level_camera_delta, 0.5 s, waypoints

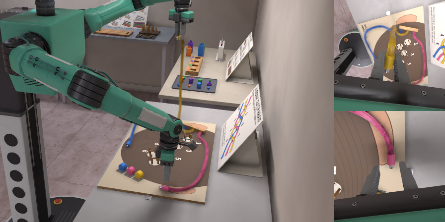R 39 811 1164, 0 100 -1, -10 -1 -100, 38. L 82 422 1745, 0 100 0, 81 0 -58, 17. Base. Camera 882, 2 42 91, 100 -5 0

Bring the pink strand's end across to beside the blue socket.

R501556496500513499500 L500500500500500500483
